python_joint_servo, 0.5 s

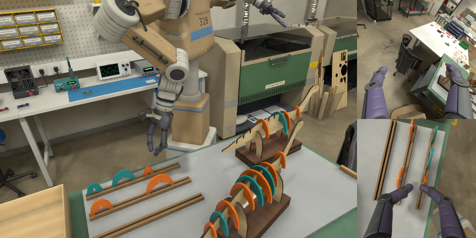R joints 73 96 -123 126 -68 -36 -25, 51 -547 145, -21 -30 -93, -82 57 0, 13, tips 0 -15 146, 0 14 147. L joints 38 77 -19 142 -59 -21 -124, 424 292 438, 78 -35 -52, -12 -90 43, 126, tips 0 75 146, 0 -74 147. Torso joints 738. Base. Camera 381 -1117 619, -33 81 -49, 94 35 -6
right.servo_j([1.280, 1.680, -2.138, 2.208, -1.182, -0.630, -0.434])
right.gripper.move(0.013)
right.move_thumb(0.000, -0.015, 0.146)
right.move_index(0.000, 0.014, 0.147)
left.servo_j([0.671, 1.352, -0.331, 2.474, -1.034, -0.371, -2.165])
left.gripper.move(0.126)
left.move_thumb(0.000, 0.075, 0.146)
left.move_index(0.000, -0.074, 0.147)
torso.move(0.738)
base.move(0.000, 0.000, 0.000)

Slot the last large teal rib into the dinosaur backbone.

right.servo_j([0.913, 1.694, -2.125, 2.024, -0.775, -0.616, -0.545])
left.servo_j([0.677, 1.348, -0.332, 2.472, -1.040, -0.369, -2.164])
